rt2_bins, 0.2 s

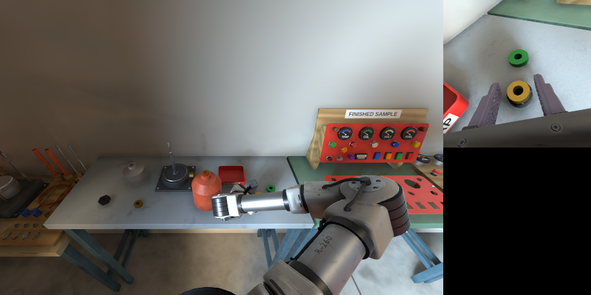R 654 -251 876, 42 -76 -50, -87 -49 1, 48. Base. Camera 254 -17 1472, 76 -15 -63, -20 -98 0

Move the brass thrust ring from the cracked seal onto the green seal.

0 128 128 128 128 128 128 211 128 128 128
